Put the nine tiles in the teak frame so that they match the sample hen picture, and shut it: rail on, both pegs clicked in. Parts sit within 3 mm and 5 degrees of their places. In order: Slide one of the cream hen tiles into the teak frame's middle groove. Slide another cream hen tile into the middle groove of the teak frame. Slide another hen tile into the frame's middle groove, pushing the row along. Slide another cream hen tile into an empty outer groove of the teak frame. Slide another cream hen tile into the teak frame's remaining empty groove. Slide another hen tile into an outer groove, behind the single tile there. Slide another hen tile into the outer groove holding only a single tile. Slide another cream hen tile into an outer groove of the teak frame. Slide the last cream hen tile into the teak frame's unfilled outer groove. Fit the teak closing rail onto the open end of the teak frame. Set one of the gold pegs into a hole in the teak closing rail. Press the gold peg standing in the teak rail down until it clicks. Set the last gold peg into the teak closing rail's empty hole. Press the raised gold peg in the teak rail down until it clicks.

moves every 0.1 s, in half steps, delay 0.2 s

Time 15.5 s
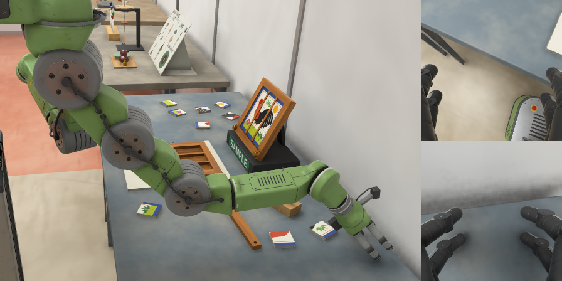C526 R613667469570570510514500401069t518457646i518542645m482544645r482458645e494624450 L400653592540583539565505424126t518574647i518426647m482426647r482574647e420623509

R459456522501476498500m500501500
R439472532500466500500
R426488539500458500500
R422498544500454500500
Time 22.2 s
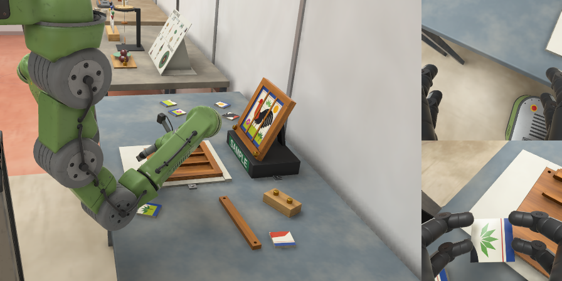C526 R467652530444570544562500578036t518474630i518526630m482531632r482469632e451638454 L401653593541583539564505423126t518574647i518426647m482426647r482574647e419623510

Rm500472485 B490547448
Rr500528485 B489553440
Rm500471484 B488558434
Rr500529484 B487562431
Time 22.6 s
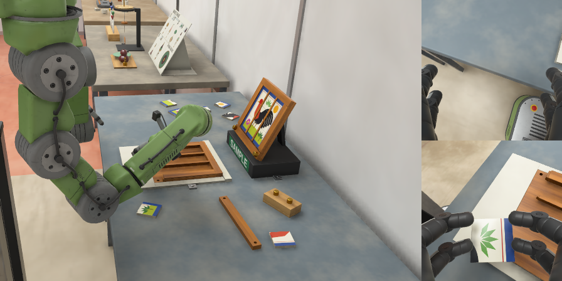C526 R464652535450570550571500570036t518474630i518526630m482531632r482469632e438638462 L405653606545583534554505416126t518574647i518426647m482426647r482574647e414623522

Rm500470483r500530483 B487564428
Rm500469483 B488564428
Rr500531482 B488563429
Rm500468482 B488559433
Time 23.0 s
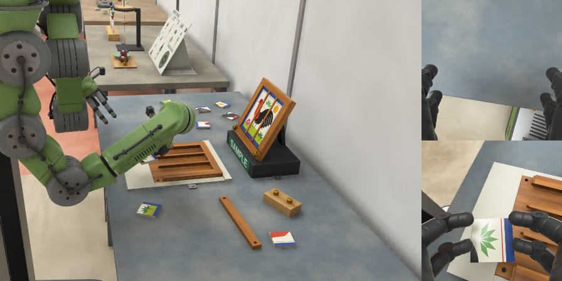C526 R460652544462570560584500554036t518474630i518526630m482531632r482469632e420638477 L417653625551583524535505407126t518574647i518426647m482426647r482574647e408623541

Rr500532482 B488554438
B490548445
B491541454
B492533464
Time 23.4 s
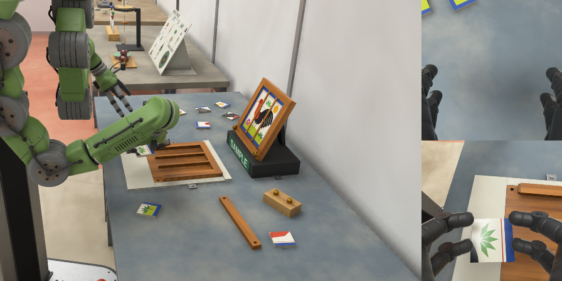C526 R458652554474571566593500536036t518474630i518526630m482531632r482469632e405638496 L433653642555583512516504401126t518574647i518426647m482426647r482574647e407623560

B494523474
B497512485
hold
hold
